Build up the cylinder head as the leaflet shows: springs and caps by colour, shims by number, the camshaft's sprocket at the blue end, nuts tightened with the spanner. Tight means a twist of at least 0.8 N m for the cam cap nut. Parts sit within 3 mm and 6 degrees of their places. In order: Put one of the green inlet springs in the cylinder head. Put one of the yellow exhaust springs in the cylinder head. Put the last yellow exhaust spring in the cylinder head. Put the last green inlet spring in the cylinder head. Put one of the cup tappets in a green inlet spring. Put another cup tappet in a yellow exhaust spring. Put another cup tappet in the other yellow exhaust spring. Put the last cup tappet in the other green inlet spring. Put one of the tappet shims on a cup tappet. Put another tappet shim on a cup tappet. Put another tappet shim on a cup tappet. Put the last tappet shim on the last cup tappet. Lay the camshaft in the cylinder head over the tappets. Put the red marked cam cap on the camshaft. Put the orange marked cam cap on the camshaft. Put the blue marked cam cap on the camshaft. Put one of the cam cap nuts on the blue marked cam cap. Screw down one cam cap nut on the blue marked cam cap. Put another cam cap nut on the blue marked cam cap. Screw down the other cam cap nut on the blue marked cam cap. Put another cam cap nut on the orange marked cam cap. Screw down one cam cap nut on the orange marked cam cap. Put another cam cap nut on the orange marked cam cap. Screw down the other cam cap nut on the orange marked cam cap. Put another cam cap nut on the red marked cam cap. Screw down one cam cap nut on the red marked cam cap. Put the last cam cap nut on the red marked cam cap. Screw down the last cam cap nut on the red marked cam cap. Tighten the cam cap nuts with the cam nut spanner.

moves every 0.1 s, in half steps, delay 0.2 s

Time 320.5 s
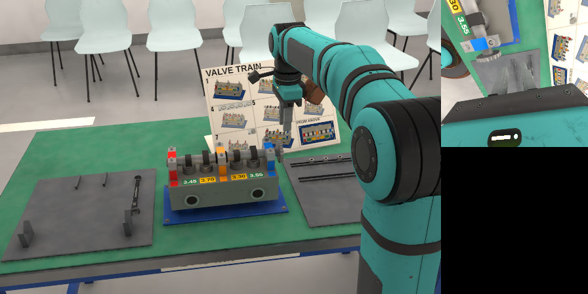C533 R540640486499600499466501594027

R540524527503374500500
R538526524501374499500
R539526526500374500500
R537530525500374500500
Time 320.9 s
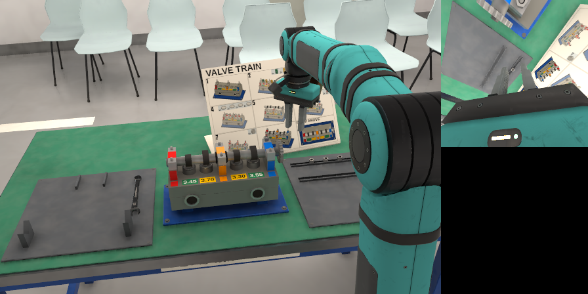C533 R548645492500600500410500543027

R536532523500374500500
R535536522502376500500
R532538521502374500500
R529542518500374500500
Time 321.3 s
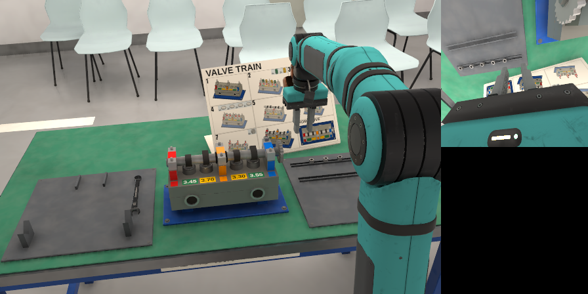C533 R554651496500600499406500466027

R525544516500374500500
R522546513500376500500
R518548510500376500500
R513550508500374500500
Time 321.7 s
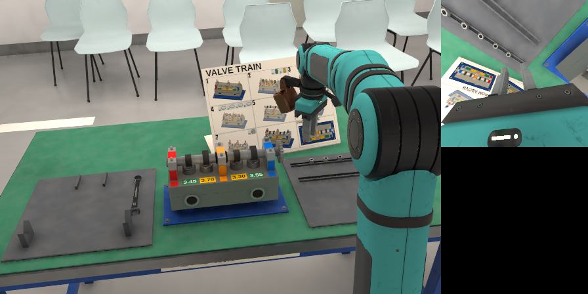C533 R559659500500600500458500409027

R511552506500376500500
R508548504500394500500
R506540501500420500500
R503524499500452500500
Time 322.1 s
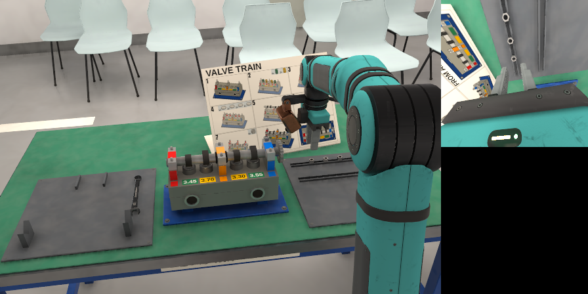C533 R562668502500600500533500406027

R501510498
hold
hold
hold
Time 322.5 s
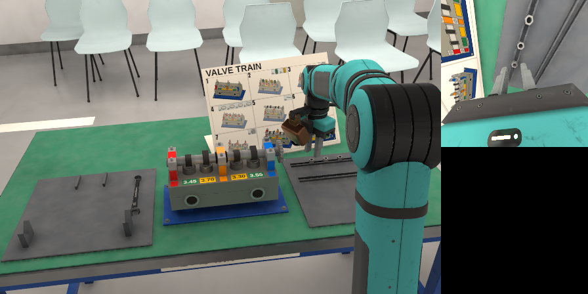C533 R562673502500600500559500419027

R500516497
R500534497
R500540497
R498528499
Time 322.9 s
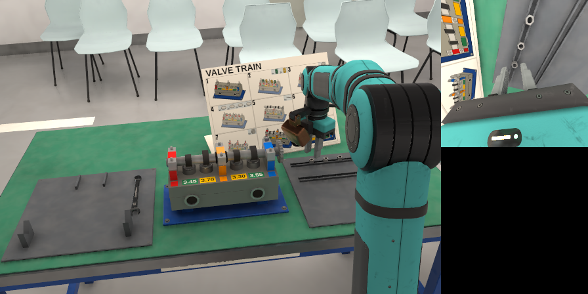C533 R562676502500600500559500419027

R498514499
hold
hold
hold
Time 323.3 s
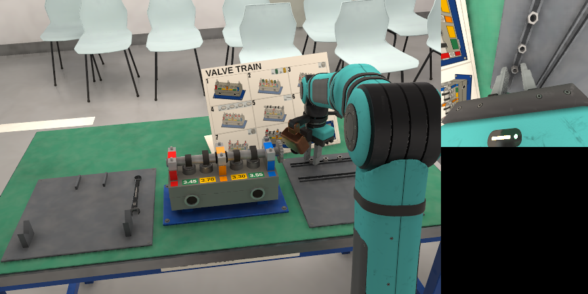C533 R562680502500600500559500419027

R501496498500500500473
hold
hold
R500498497
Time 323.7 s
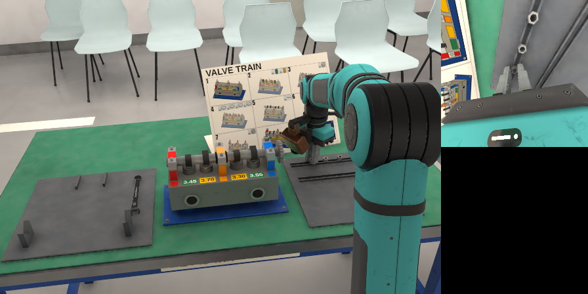C533 R562680502500600500559500419012

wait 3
R500478497
R500454497500496500500
R496418495501482498500
R491394489500466500500
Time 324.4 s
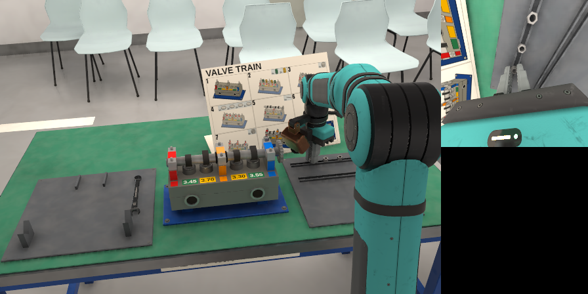C533 R562677502500600500559500419012

R480376477500452500500
R466372462500448500500
R447388443500446500500
R430408423500446500500
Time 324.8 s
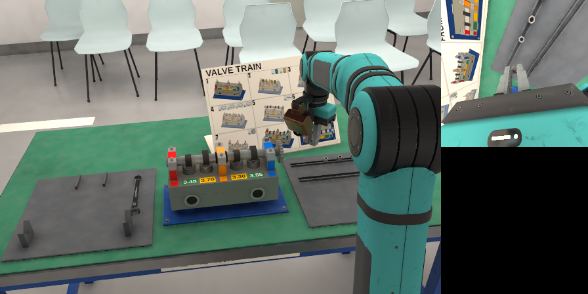C533 R559657498500600500578500437012

R418430408500444500500
R413440402500444500500
R410448398498446501500
R410458398498448501500
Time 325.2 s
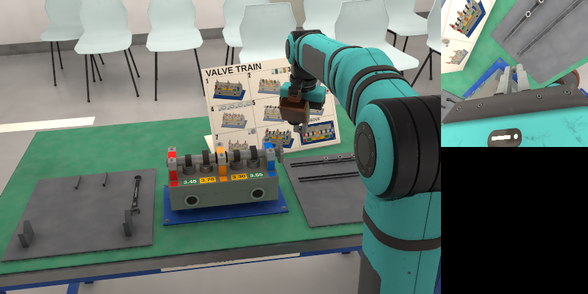C533 R545642484500600501594500467012

R416472406498452500500
R427488419500458502500
R449504444500470502500
R471516467500482502500
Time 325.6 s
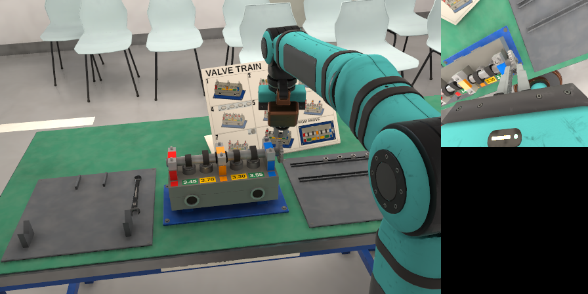C533 R530637467501600501600499497012

R488514484
hold
R500500496
hold
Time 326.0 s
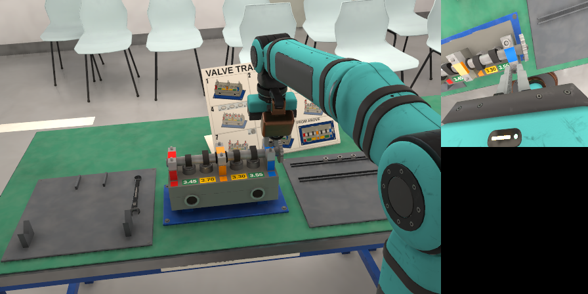C533 R526639463500600501600500505012

hold
R500502500
R500504500498500500500
R500508498
R500508498
R502508498
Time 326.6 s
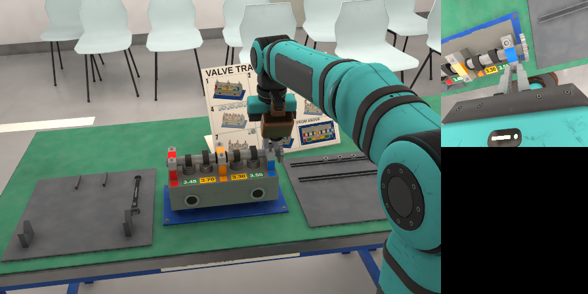C533 R526640463500600500600500505012

R502506498
hold
R500500498
hold
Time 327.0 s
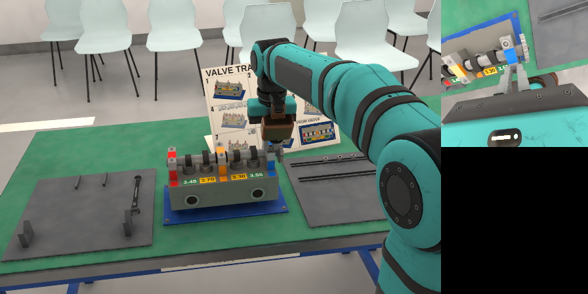C533 R526642463500600500600500505012

hold
R500498498500544500500
R500498498500590500500
R500498498500622500500
R500498498500628500500
R499498498500630500500
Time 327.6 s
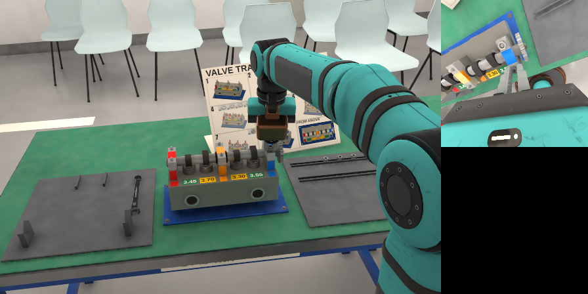C533 R526642463500600500596500472012

R501498497500630500500
R500498497500630500500
R501498498500630500500
R501498498500630500500
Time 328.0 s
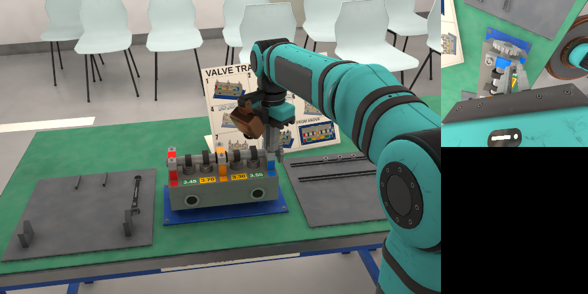C533 R526642463500600500546500411012

R500498498500630500500
R500496498502630500500
R500496498502630500500
R499498498502630499500
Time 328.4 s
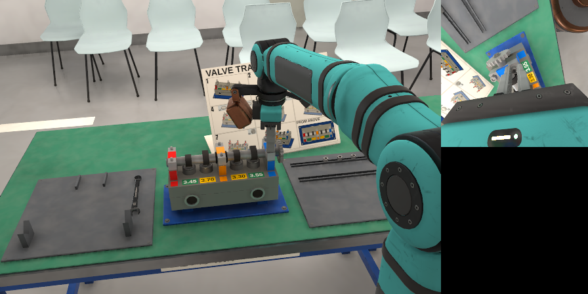C533 R526642463500600499467499406012

R499498498500630500500
R500498500500630500500
R500498500500630500500
R501498498500630500500
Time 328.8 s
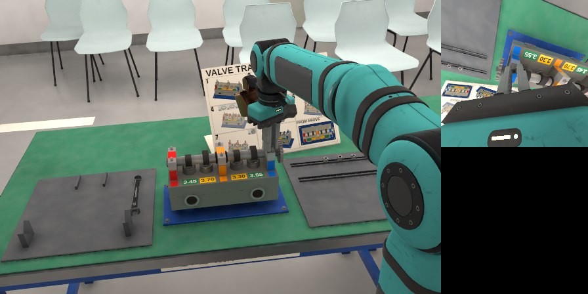C533 R526642463500600500408500460012

R500498498500630500500
R500498498500630500500
R499498498500630500500
R500498500500630500500
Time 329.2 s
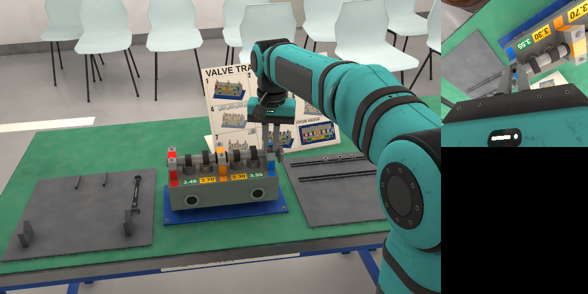C533 R526642463500600500408500539012

R502498499500630500500
R501498498500630500500
R501498498500630500500
R500498498500630500500
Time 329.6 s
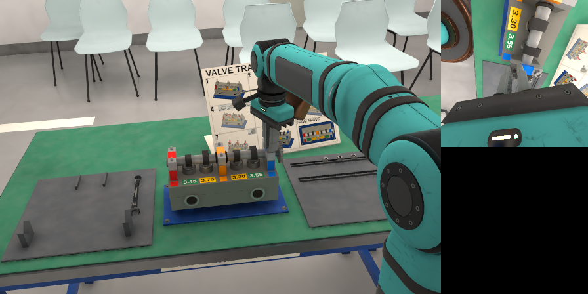C533 R526642463500600500465500594012

R500498498500630500500
R500498498498630500500
R499498498498628501500
R501498497498608501500
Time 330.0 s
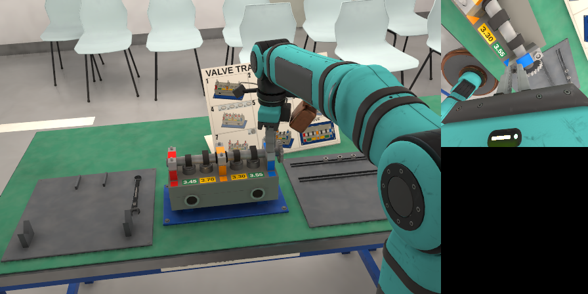C533 R526642463500600501545500589012

R501498499500566500500
hold
R501496498500506500500
hold
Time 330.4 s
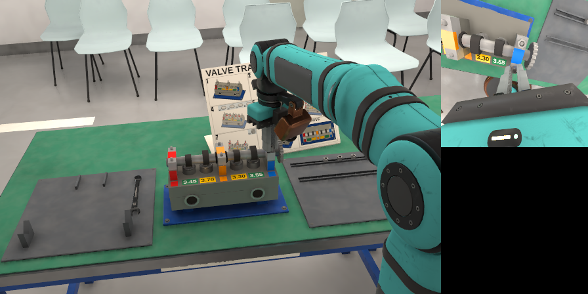C533 R526642463500600500587500550012

hold
R501496498500502500510
hold
hold
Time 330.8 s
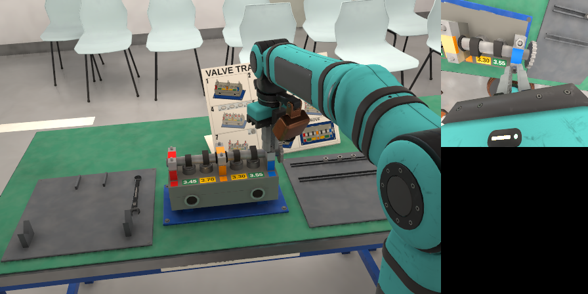C533 R526642463500600500587500549020

hold
R501498498500478500500
R499498497500434500500
R499498497500394500500
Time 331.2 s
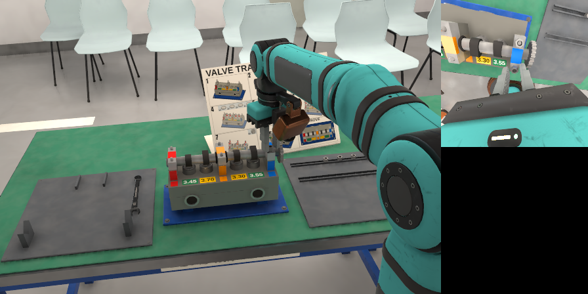C533 R526642463500600500586500551022

R500498497500374500500
R501498499500368500500
R502498499500368500500
R502498499500368500500
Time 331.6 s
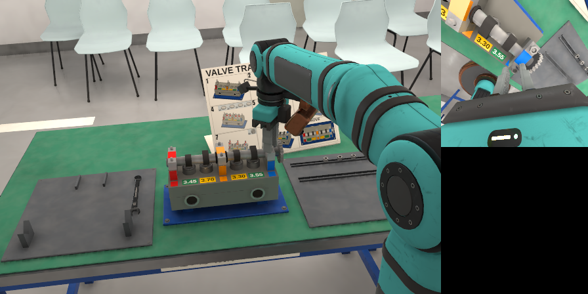C533 R526642463500600500532500595022

R500498498500368500500
R500498498500368500500
R501498498502368501500
R501498498502368501500
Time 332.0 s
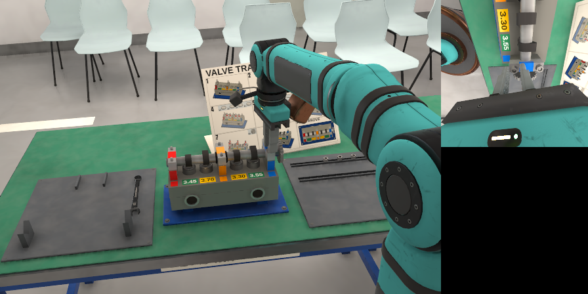C533 R526642463500600499452501588022

R500498497502366501500
R500498497500366500500
R501498497500368500500
R501498498500368500500
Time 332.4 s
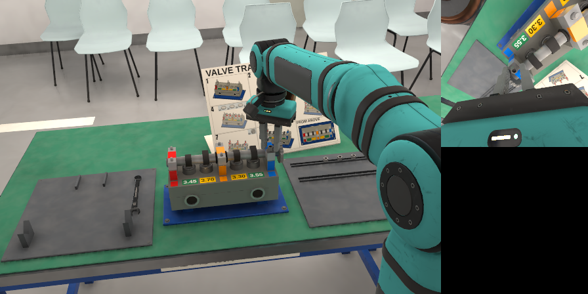C533 R526642463500600500403500523022

R502498498500368500500
R500498498500368500500
R501496498500368500500
R501496498499368502500
